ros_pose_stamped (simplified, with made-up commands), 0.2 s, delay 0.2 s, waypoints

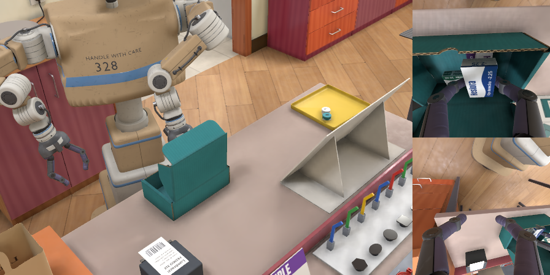R 365 -246 916, 15 30 -94, -39 89 23, 54, tips 0 -36 146, 0 35 147. L 429 103 865, 36 16 -92, -38 92 1, 46, tips 0 30 146, 0 -33 146. Base. Camera 1546 -215 1846, -76 25 -60, 35 94 -5
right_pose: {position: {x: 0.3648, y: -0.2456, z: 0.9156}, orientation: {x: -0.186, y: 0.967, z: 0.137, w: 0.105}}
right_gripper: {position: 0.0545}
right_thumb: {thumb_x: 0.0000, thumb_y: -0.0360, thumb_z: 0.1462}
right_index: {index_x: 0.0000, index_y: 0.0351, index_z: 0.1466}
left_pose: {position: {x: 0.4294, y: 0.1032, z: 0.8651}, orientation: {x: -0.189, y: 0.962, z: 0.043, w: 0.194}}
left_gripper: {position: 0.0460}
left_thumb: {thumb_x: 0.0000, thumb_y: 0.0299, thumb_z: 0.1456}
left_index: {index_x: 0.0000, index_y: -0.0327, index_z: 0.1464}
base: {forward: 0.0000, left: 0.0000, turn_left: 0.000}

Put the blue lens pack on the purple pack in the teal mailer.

right_pose: {position: {x: 0.3643, y: -0.2462, z: 0.9157}, orientation: {x: -0.181, y: 0.968, z: 0.136, w: 0.110}}
right_gripper: {position: 0.0544}
right_thumb: {thumb_x: 0.0000, thumb_y: -0.0358, thumb_z: 0.1462}
right_index: {index_x: 0.0000, index_y: 0.0351, index_z: 0.1472}
left_pose: {position: {x: 0.4299, y: 0.1045, z: 0.8468}, orientation: {x: -0.188, y: 0.961, z: 0.040, w: 0.197}}
left_gripper: {position: 0.0317}
left_thumb: {thumb_x: 0.0000, thumb_y: 0.0192, thumb_z: 0.1430}
left_index: {index_x: 0.0000, index_y: -0.0165, index_z: 0.1426}
